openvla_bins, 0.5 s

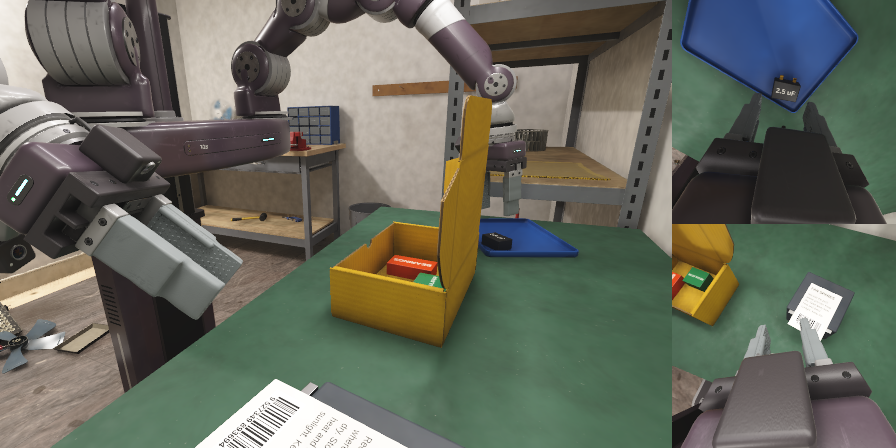R -91 39 256, 78 62 13, 3 17 -98, 44. L 316 -36 696, 13 95 27, 35 21 -91, 61. Base. Camera 1126, -2 -96 -29

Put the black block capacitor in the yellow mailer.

128 128 128 128 128 128 121 131 146 131 127 136 129 166 128 128 128
